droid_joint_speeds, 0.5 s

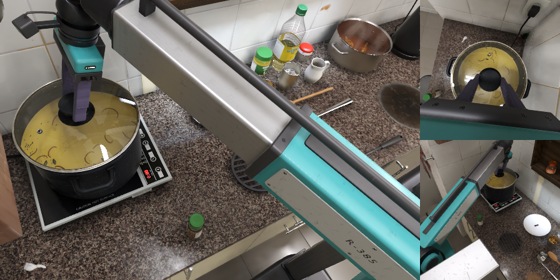R joints 68 101 255 15 -94 114, 414 -704 273, 28 0 -96, 0 -100 0, 59. Torso joints 687. Camera 434 -224 807, -37 -42 -83, -85 51 12

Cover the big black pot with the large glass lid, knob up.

[0.00, -0.03, -0.005, 0.00, 0.03, -0.01, 0.61, 0.000]
